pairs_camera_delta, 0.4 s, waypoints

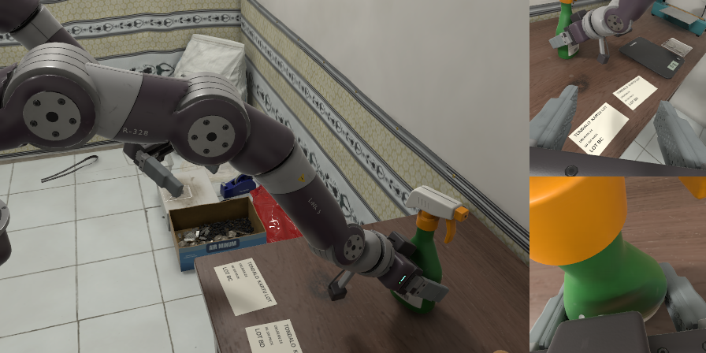R 263 166 896, 72 34 61, 42 49 -76, 83. L -117 -2 882, 74 62 -26, -60 43 -68, 80. Camera 681, 1 -84 -54

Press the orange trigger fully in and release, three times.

R: position x=+0 y=+3 z=+2 rotation rx=-0.1 ry=+0.2 rz=+0.2 grip=-10 | L: position x=-1 y=+0 z=+0 rotation rx=+0.0 ry=+0.1 rz=+0.0
